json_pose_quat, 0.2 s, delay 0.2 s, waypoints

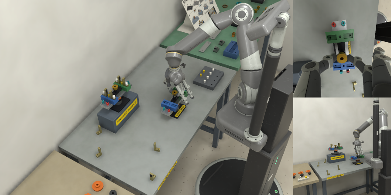R 472 118 157, 0 -2 -100, -100 -4 0, 27, tips 0 -27 175, 30 103 173, 0 24 178, -30 109 170. Base. Camera -455 1213 1494, 53 -49 -69, -72 -69 -6
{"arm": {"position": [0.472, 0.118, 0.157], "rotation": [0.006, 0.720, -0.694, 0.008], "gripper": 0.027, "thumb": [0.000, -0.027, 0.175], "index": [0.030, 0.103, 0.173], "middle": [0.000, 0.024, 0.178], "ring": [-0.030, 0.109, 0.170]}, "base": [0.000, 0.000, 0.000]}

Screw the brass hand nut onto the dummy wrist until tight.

{"arm": {"position": [0.472, 0.119, 0.148], "gripper": 0.013, "thumb": [0.000, -0.008, 0.168], "index": [0.030, 0.108, 0.170], "middle": [0.000, -0.007, 0.165], "ring": [-0.030, 0.110, 0.169]}}
